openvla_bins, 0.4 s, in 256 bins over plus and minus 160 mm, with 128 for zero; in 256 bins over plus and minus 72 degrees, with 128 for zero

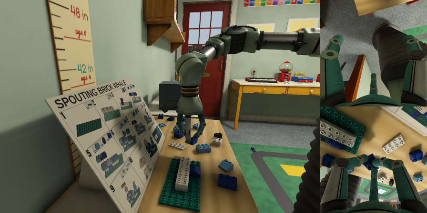R 104 107 601, 4 96 26, 27 -26 93, 19, tips 0 -24 146, 5 3 139, -20 13 146. L 328 -56 236, 0 96 27, -11 -27 96, 142, tips 0 82 147, 71 -41 147, -71 -41 147. Base. Camera 334, 0 -96 -27

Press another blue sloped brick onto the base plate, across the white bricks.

89 148 76 127 102 119 8 129 128 129 128 128 128 128 127 128 128 128 127 128 128 128 255 128 128 128 128 128 128 128 128 128 128 128 128
